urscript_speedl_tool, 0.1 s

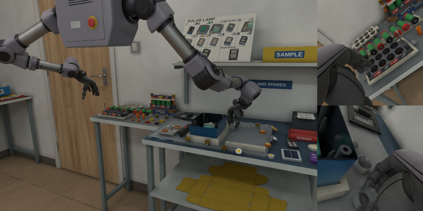R 389 408 1215, 0 100 0, -29 0 96, 29, tips 15 24 125, 22 68 125, 5 67 126, -12 41 58, -27 38 53. L -428 272 1445, 0 100 0, -48 0 -88, 96, tips 15 12 123, 26 -105 124, 5 -106 125, -16 -106 122, -40 -102 103. Base. Camera 451, -1 23 97, 100 3 0

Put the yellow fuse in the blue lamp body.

speedl(in_tool([0.056, -0.188, -0.009, 0.00, 0.00, 0.00]), a=5) # right
rq_move(216) # right
set_thumb([0.000, 0.000, 0.000]) # right
set_index([0.000, 0.000, 0.000]) # right
set_middle([0.000, 0.000, 0.000]) # right
set_ring([0.000, 0.000, 0.000]) # right
set_little([-0.002, 0.013, -0.013]) # right
speedl(in_tool([0.000, 0.000, 0.000, 0.00, 0.00, 0.00]), a=5) # left
rq_move(0) # left
set_thumb([0.000, 0.000, 0.000]) # left
set_index([0.000, 0.000, 0.000]) # left
set_middle([0.000, 0.000, 0.000]) # left
set_ring([0.000, 0.000, 0.000]) # left
set_little([0.000, 0.000, 0.000]) # left
set_base([0.000, 0.000, 0.00])
